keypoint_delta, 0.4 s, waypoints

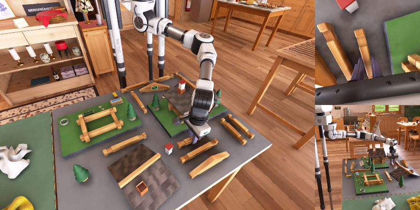R 151 555 393, 0 100 0, -44 0 90, 17. Base. Camera 1372, 0 67 74, 100 0 0

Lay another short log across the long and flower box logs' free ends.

R500462499492500516507500485 B499500500
